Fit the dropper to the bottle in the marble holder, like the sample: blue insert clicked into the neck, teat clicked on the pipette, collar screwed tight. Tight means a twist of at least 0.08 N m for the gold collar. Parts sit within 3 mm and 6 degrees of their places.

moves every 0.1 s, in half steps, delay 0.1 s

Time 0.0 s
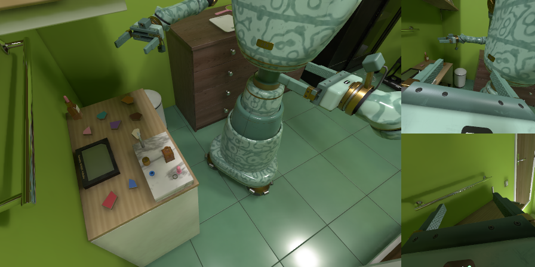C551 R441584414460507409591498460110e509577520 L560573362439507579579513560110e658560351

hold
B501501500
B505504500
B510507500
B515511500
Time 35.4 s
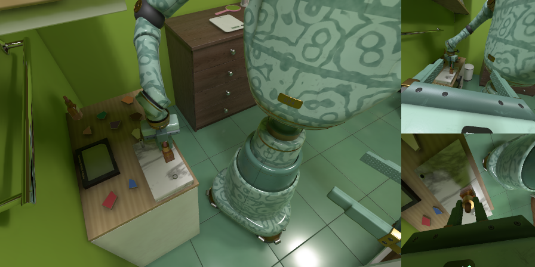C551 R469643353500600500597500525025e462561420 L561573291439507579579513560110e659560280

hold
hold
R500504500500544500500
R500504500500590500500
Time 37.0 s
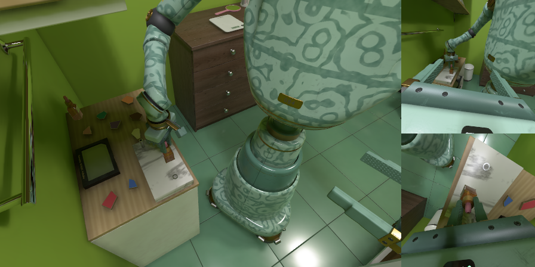C551 R470644353500600500453500412025e469569422 L561573291439507579579513560110e659560280

R499504502502616501500e522518503
R499504502500616500500
R499504502500616500500
R499504502500614500500
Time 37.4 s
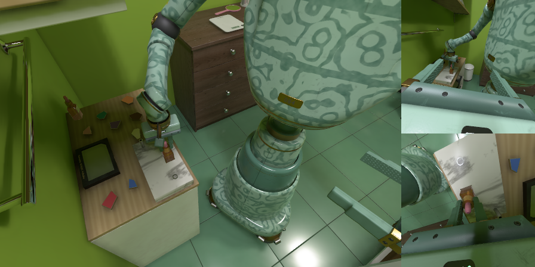C551 R470644353500600500403500474025e473572423 L561573291439507579579513560110e659560280

R499504502503614499500
R499504502503614499500e529524500
R499504502502614501500
R499504502502616501500
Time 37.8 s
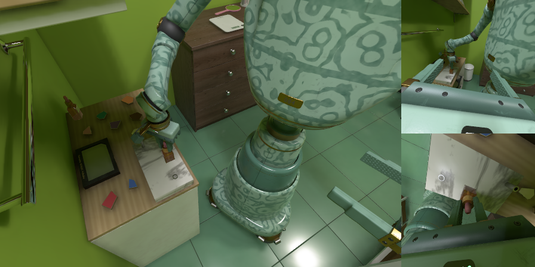C551 R469644353500600500414500551025e477575423 L561573291439507579579513560110e659560280

R499504502500614500500
R499504502502614501500
R500504500502614501500e539524495
R500504500502614501500
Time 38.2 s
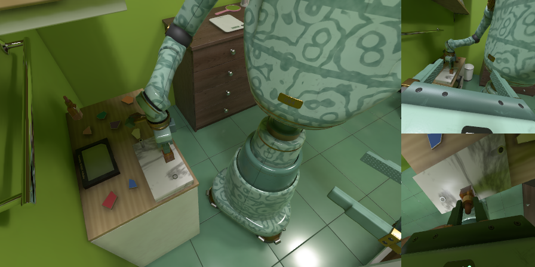C551 R469644353500600500488500599025e485581423 L561573291439507579579513560110e659560280

R502504501500614500500
R499504502500608500500
R499504502500570500500
R500504500502528501500
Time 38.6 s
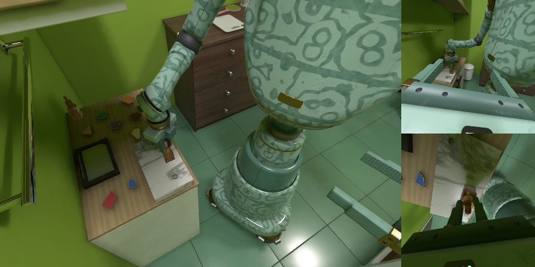C551 R469644353500600499554500584025e491584422 L561573291439507579579513560110e659560280

hold
R500502500501502498500
hold
hold
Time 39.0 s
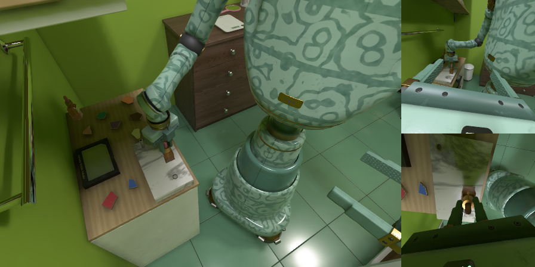C551 R469644353500600500564500577025e493585421 L561573291439507579579513560110e659560280

R502504501500500500513
hold
hold
hold
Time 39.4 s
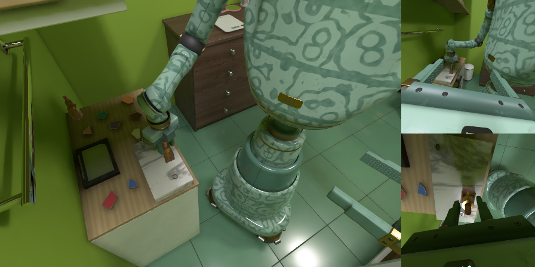C551 R470645353500600500564500577038e493585421 L561573291439507579579513560110e659560280

R500498500500492500500
R500498500500456500500
R499498502500416500500
R499498502500396500500
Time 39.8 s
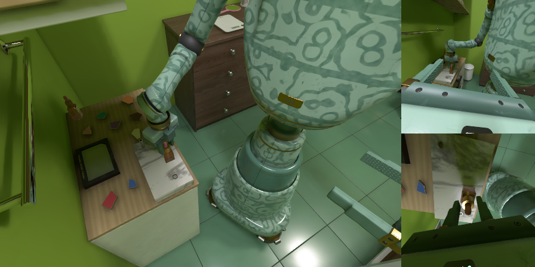C551 R470645353500600500548500588038e490583422 L561573291439507579579513560110e659560280

R500498500498390499500
R500498500498390499500
R500498500498390499500
R500500500500390500500
